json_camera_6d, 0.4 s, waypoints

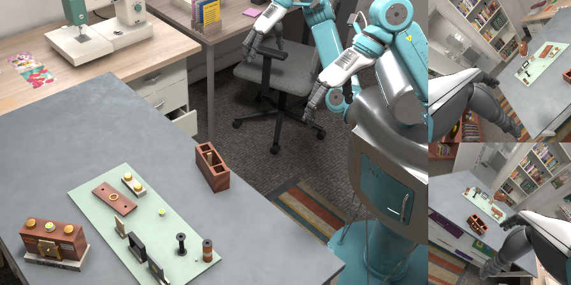R 147 -261 1360, 1 75 66, -83 37 -41, 96, tips 15 -12 123, 21 106 124, 4 106 125. L 245 -73 1001, 1 75 66, 84 -37 41, 96, tips 15 12 123, 21 -106 124, 4 -106 125. Base. Camera 1048, -1 -75 -66
{"right": {"position": [0.147, -0.261, 1.360], "rotation": [0.550, 0.550, -0.628, -0.835, 0.368, -0.409], "gripper": 0.096, "thumb": [0.015, -0.012, 0.123], "index": [0.021, 0.106, 0.124], "middle": [0.004, 0.106, 0.125]}, "left": {"position": [0.245, -0.073, 1.001], "rotation": [-0.550, -0.550, 0.628, 0.835, -0.368, 0.408], "gripper": 0.096, "thumb": [0.015, 0.012, 0.123], "index": [0.021, -0.106, 0.124], "middle": [0.004, -0.106, 0.125]}, "base": [0.000, 0.000, 0.000]}

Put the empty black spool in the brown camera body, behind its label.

{"right": {"position": [0.147, -0.261, 1.360], "rotation": [0.550, 0.550, -0.628, -0.835, 0.368, -0.409], "gripper": 0.096, "thumb": [0.015, -0.012, 0.123], "index": [0.021, 0.106, 0.124], "middle": [0.004, 0.106, 0.125]}, "left": {"position": [0.245, -0.073, 1.001], "rotation": [-0.550, -0.550, 0.628, 0.835, -0.368, 0.408], "gripper": 0.096, "thumb": [0.015, 0.012, 0.123], "index": [0.021, -0.106, 0.124], "middle": [0.004, -0.106, 0.125]}, "base": [0.009, 0.005, 0.022]}
